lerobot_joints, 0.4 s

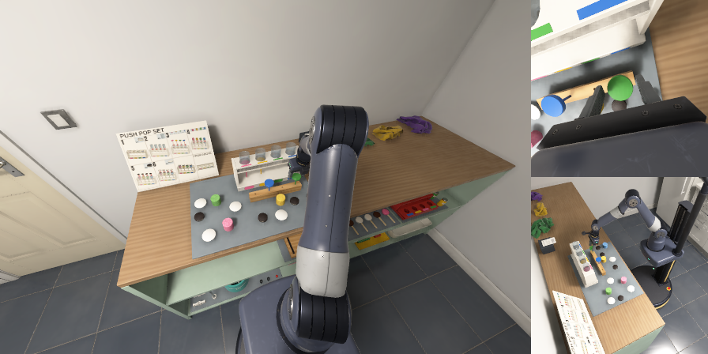R joints 23 46 79 9 41 -30, 578 -194 115, 27 0 -96, 1 -100 0, 59. Torso joints 576. Base. Head -17 46. Camera 19 130 744, 67 -20 -72, -28 -96 0
{"j1.pos": 23.1, "j2.pos": 45.6, "j3.pos": 79.3, "j4.pos": 9.4, "j5.pos": 41.3, "j6.pos": -29.8, "grip.pos": 54, "t1.pos": 576.3, "forward.pos": 0.0, "left.pos": 0.0, "turn_left.pos": 0.0, "pan.pos": -16.6, "tilt.pos": 45.7}

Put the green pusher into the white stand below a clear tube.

{"j1.pos": 23.2, "j2.pos": 45.6, "j3.pos": 79.3, "j4.pos": 9.6, "j5.pos": 41.4, "j6.pos": -30.5, "grip.pos": 38, "t1.pos": 576.2, "forward.pos": 0.0, "left.pos": -0.1, "turn_left.pos": 0.0, "pan.pos": -16.5, "tilt.pos": 45.6}
